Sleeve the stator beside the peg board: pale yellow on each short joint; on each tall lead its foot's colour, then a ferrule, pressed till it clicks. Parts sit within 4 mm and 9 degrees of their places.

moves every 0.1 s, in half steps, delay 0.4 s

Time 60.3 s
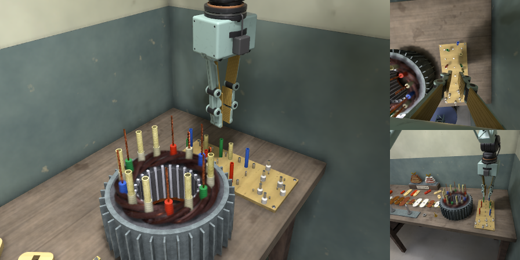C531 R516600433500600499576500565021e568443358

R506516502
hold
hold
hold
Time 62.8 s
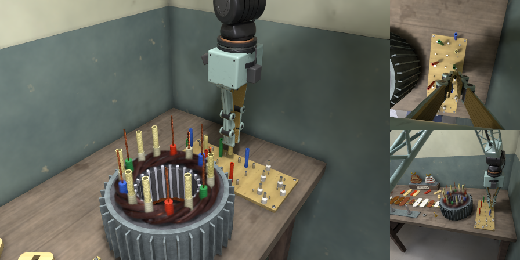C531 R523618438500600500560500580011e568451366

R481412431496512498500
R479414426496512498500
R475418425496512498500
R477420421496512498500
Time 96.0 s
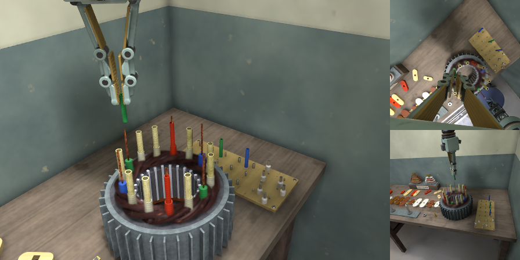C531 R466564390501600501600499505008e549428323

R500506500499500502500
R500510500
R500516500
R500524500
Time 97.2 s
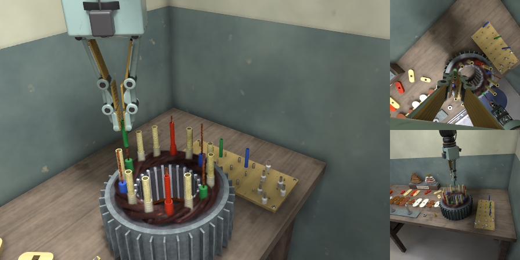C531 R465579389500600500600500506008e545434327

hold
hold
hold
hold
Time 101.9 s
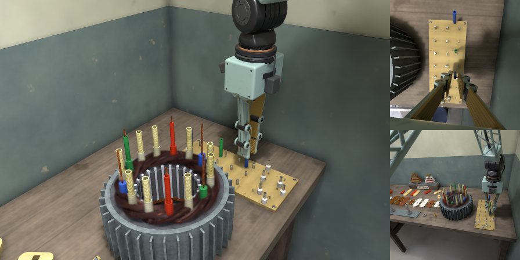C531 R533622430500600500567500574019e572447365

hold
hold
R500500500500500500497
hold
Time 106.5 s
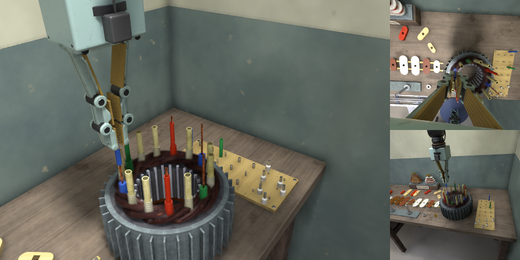C531 R466575371500600500567500574008e546426316

R500504500
hold
hold
hold
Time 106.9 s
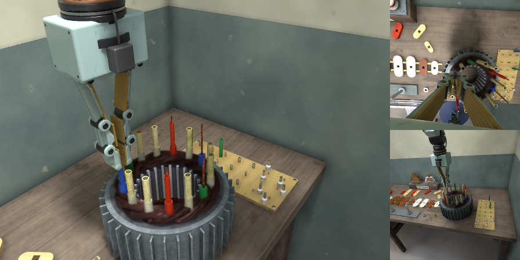C531 R466586371501600500567500574010e543430318

hold
R500488500
R500474500
R502450501
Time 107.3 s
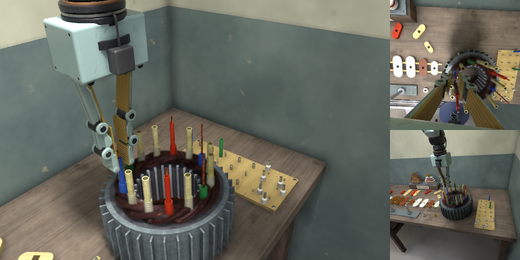C531 R466586371500600500567500574018e543430318

R504434506
R518430525
R531438545500502500500
R546458567498504499500
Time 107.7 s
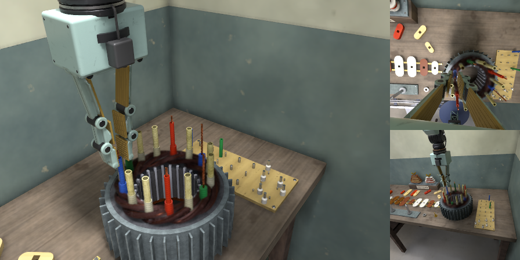C531 R466584371500600500567500574018e543429318

R558472579498506499500
R562492589
R564502590500504500500
R564512590501506498500
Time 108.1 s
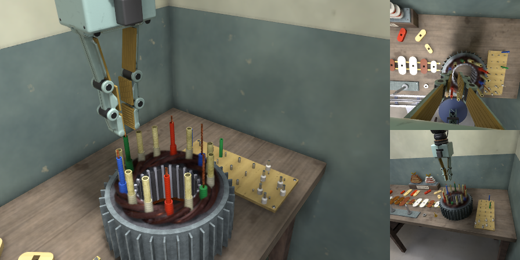C531 R470569378500600501567500574018e550423317

R563520587501506498500
R561528587503506499500
R561532587503506499500
R558540583503506499500
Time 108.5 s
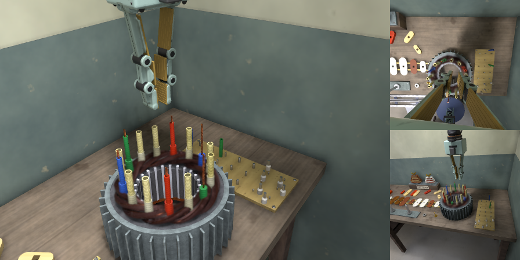C531 R483567396499600499570501571018e558423326

R556550582503506499500
R555556575504506500500
R552562572504506500500
R546572567503506499500
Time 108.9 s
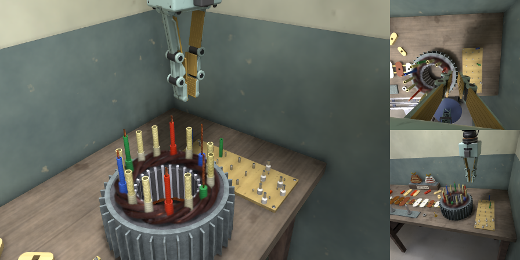C531 R495572412500600499573501569018e563427337

R542580561503504499500
R537590550503504499500
R529594540504504500500
R519594527504504500500
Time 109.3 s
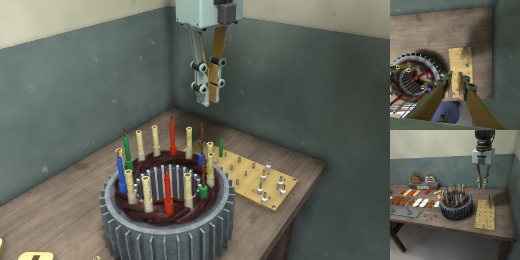C531 R508585430499600499576501565018e567435349

R510586517
R505562509504502500500
R501540503
R499516497
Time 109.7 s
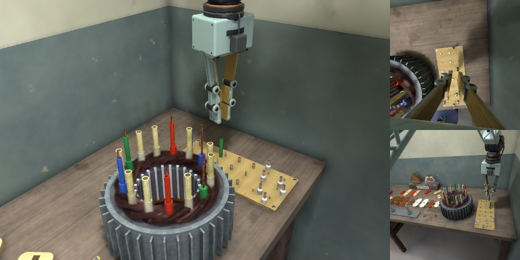C531 R516604440500600498578501563018e567446361

hold
hold
R500500500
R500502500
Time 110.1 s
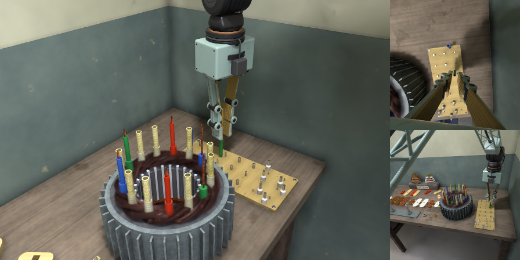C531 R517616441500600499579500562018e565454367

R500512500
R500522500
R500528500
R500524500
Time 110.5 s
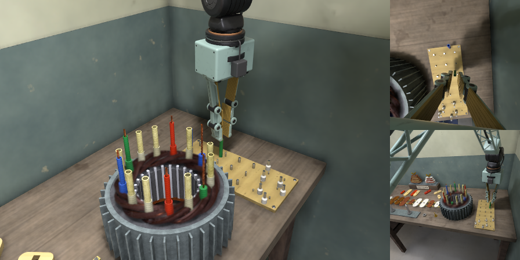C531 R517616441500600500579500562018e565454366

R500514500
hold
hold
R500500500500500500490
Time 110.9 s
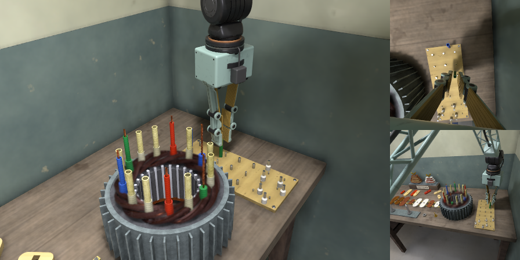C531 R517620441500600500579500562018e564457368

hold
hold
hold
hold
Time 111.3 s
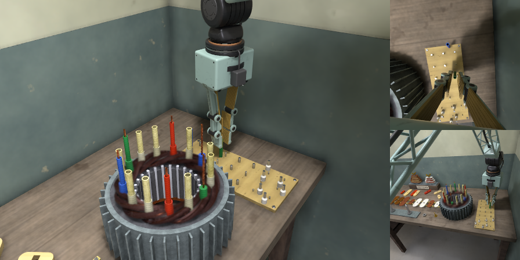C531 R517622441500600500579500562018e564458368

hold
R500486500
R498468499
R498440495500504500500
R499418487500510500500
R496402472500518500500
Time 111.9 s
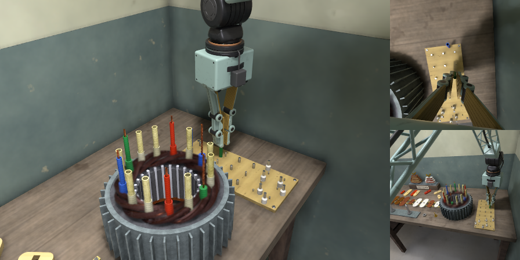C531 R517622441500600500579500562008e564458368

R492398458498522499500
R490402442498524499500
R489408433498526499500
R489412424498528499500
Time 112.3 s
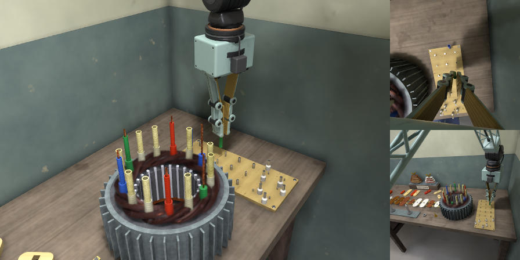C531 R516611440500600500581500559008e566450364

R485418418496530498500
R485426411496532498500
R484432409496532498500
R485436407496530498500
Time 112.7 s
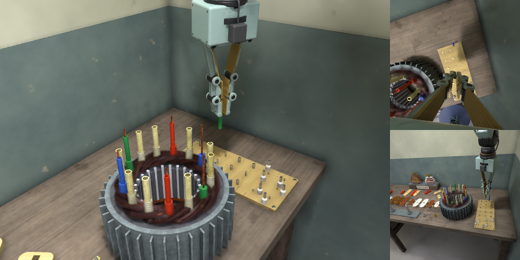C531 R515590429499600501590500544008e569434351

R484440404494530498500
R482446399494528498500
R481454395496526500500
R483464391496524500500
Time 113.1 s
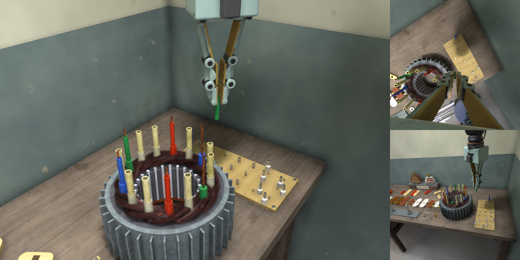C531 R511574411499600502597500523008e572420335

R484478393496522498500
R482502408496518498500
R486522425496512500500
R493532456494506500500
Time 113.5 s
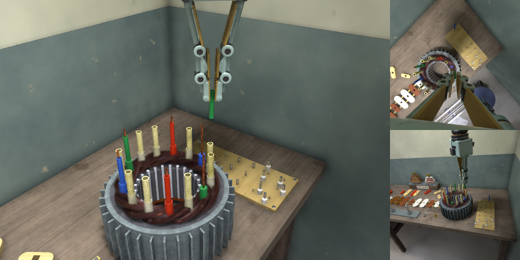C531 R507563390500600502600500502008e575409319

R497532481
R499520497
R501508498
hold
